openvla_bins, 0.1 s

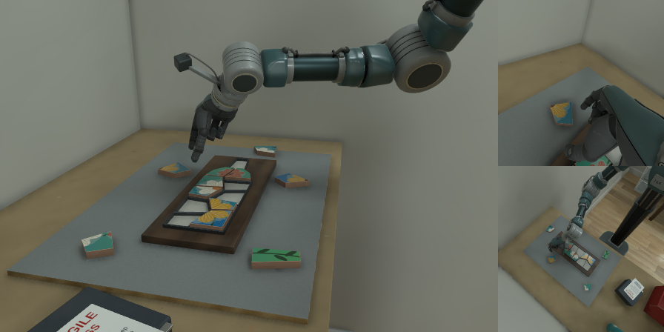R -116 -35 871, -35 90 24, -21 -33 92, 45, tips 15 6 124, 15 88 125, 6 44 74, -10 40 66, -21 39 59. Base. Camera 354, 0 -93 -36

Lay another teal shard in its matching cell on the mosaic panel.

120 130 133 131 108 115 119 128 128 128 128 128 128 128 128 128 128 128 128 128 128 128 128 128 128
